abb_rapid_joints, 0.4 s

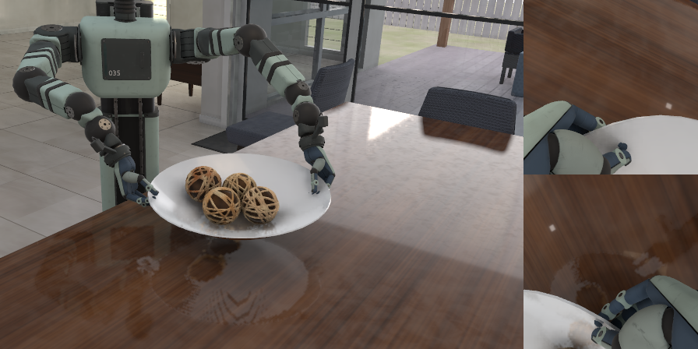R joints 79 11 99 55 46 5 67, 685 51 111, 56 81 -16, 0 -20 -98, 2, tips 12 33 103, 18 46 104, 0 51 105, -10 51 101. L joints 110 23 -13 54 -16 -19 101, 703 437 113, 69 -48 -54, -4 -77 64, 0, tips 15 -35 103, 18 -47 106, 3 -45 106, -10 -42 103. Torso joints 676. Camera 1929 -2 669, -90 22 -37, 22 97 5
T_ROB_R: MoveAbsJ [79.1,10.9,99.2,54.9,45.7,4.5,67.1], vmax, fine, tool0;
T_ROB_R: g_MoveTo 2.4;
T_ROB_R: Set_thumb [12.0,33.4,103.2];
T_ROB_R: Set_index [18.0,45.6,104.2];
T_ROB_R: Set_middle [0.5,51.3,104.7];
T_ROB_R: Set_ring [-10.1,51.1,101.1];
T_ROB_L: MoveAbsJ [110.2,23.3,-13.2,54.2,-15.6,-18.6,101.0], vmax, fine, tool0;
T_ROB_L: g_MoveTo 0.0;
T_ROB_L: Set_thumb [14.8,-34.7,103.0];
T_ROB_L: Set_index [18.0,-47.1,105.8];
T_ROB_L: Set_middle [3.4,-44.6,105.7];
T_ROB_L: Set_ring [-10.1,-42.2,102.6];
Set_torso [675.5];

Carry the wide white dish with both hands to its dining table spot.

T_ROB_R: MoveAbsJ [78.3,7.4,99.5,61.5,45.7,10.5,72.5], vmax, fine, tool0;
T_ROB_R: g_MoveTo 0.0;
T_ROB_R: Set_thumb [20.4,68.1,80.2];
T_ROB_R: Set_index [15.9,24.7,92.5];
T_ROB_R: Set_middle [3.6,36.5,97.1];
T_ROB_R: Set_ring [-9.6,47.3,99.9];
T_ROB_L: MoveAbsJ [116.4,29.3,-18.3,62.5,-19.0,-15.7,95.9], vmax, fine, tool0;
T_ROB_L: Set_thumb [16.6,-68.2,80.3];
T_ROB_L: Set_index [15.4,-21.2,91.2];
T_ROB_L: Set_middle [4.3,-31.2,97.5];
T_ROB_L: Set_ring [-8.7,-32.9,97.7];
